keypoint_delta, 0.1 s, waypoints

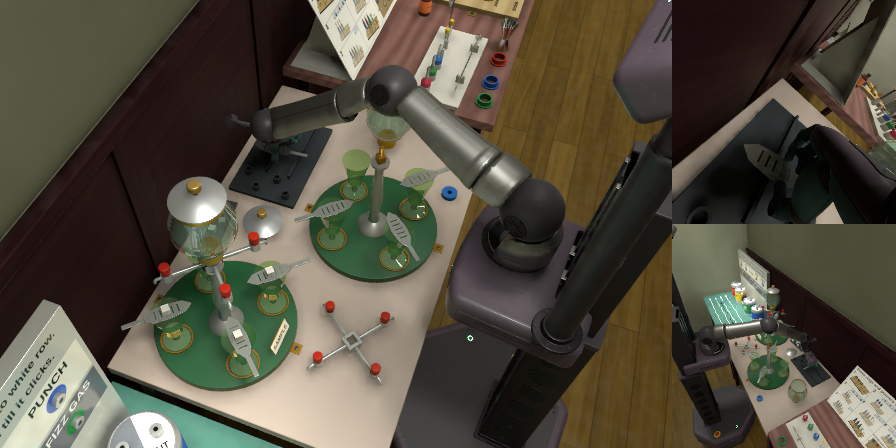R -120 1301 1182, 0 100 0, 26 0 97, 17, tips 17 24 106, 17 67 108, 6 44 65, -10 41 58, -22 41 53. Base. Camera 1335, 2 81 59, 100 -2 0

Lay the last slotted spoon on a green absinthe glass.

R520468480510501504490501498t500502499i500496498m500500500r500500500l500500500 B500499500
